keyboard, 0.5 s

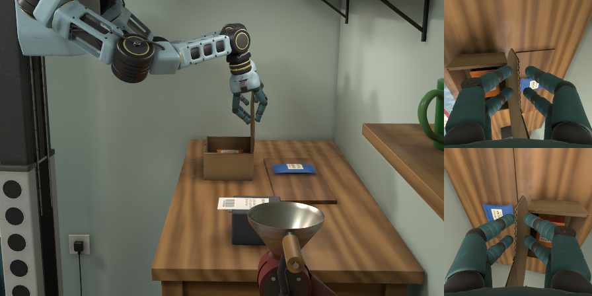R 89 324 1642, 25 96 14, -97 25 6, 12, tips 19 -12 131, 19 16 131, -19 16 131, -19 -15 131. L 95 324 1910, 25 96 -15, 97 -25 1, 17, tips 19 18 131, 19 -15 131, -19 -15 131, -19 16 131. Base. Camera 524, 0 25 97, 100 0 0

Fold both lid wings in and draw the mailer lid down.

R> f2 x12 thumb 0 5 1 index 0 -6 0 middle 0 -5 0 ring 0 7 0 L> f2 s1 x15 thumb 0 -6 0 index 0 7 0 middle 0 4 0 ring 0 -6 0
